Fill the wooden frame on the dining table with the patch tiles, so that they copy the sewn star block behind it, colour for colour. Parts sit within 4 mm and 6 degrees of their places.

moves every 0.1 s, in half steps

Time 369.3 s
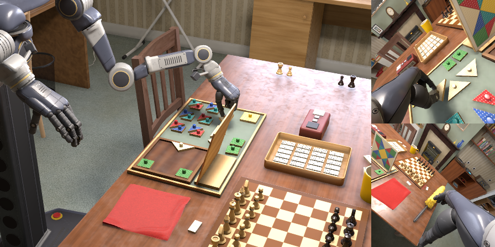C530 R427668516500600500597500475096t515488623i521606624m504606625r487607622l472604602e356678527 L542742672501600500414500550001t515465624i516443625m506456566r490459559l478460554e446709679

L454490413500498500500m500500499r500499499l500499499
L453496407
L452498406
L452500406
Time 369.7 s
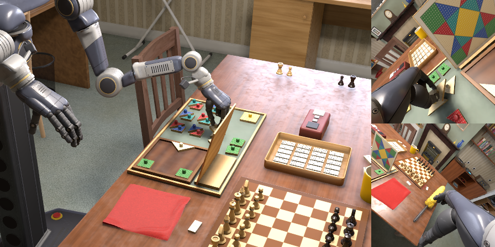C530 R427668516500600500597500475096t515488623i521606624m504606625r487607622l472604602e356678527 L533741654501600501413500549001t515465624i516443625m506456566r490458558l478459553e437713675

L452500406e468506479
L450498405
L450498405499500502500
L450500408
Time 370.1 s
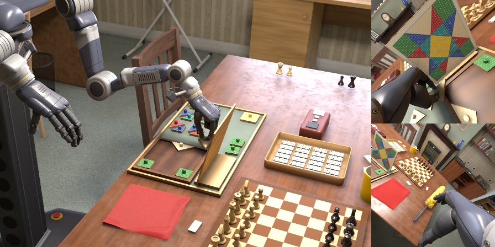C530 R427668516500600500597500475096t515488623i521606624m504606625r487607622l472604602e356678527 L521740630500600500413500549001t515465624i516443625m506456566r490458558l478459553e431714671

L454500413
L459500420
L469504441498500499500
L480510465
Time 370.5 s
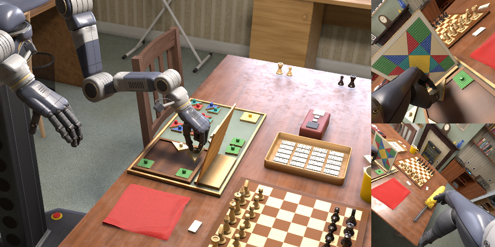C530 R427668516500600500597500475096t515488623i521606624m504606625r487607622l472604602e356678527 L513741613500600500413500549001t515465624i516443625m506456566r490458558l478459553e429713668

L488518485
L497522498
L499516502
hold
